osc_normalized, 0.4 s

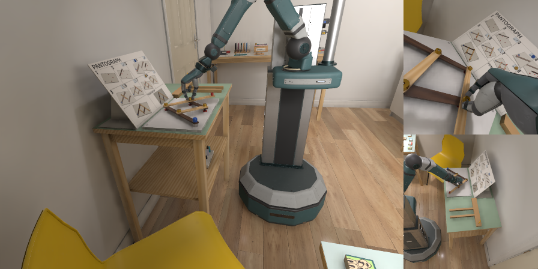R 295 -504 854, 2 -6 -100, 40 -91 6, 4, tips 13 33 124, 17 60 126, 6 44 70. Base. Camera 1284 -164 1174, -85 -25 -46, -25 97 -7

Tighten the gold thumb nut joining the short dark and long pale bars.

[0.000, 0.000, 0.000, 0.000, 0.000, 0.000, 0.80, -0.004, -0.086, 0.017, -0.013, 0.086, 0.018, 0.000, 0.000, 0.000, 0.000, 0.000, 0.000]
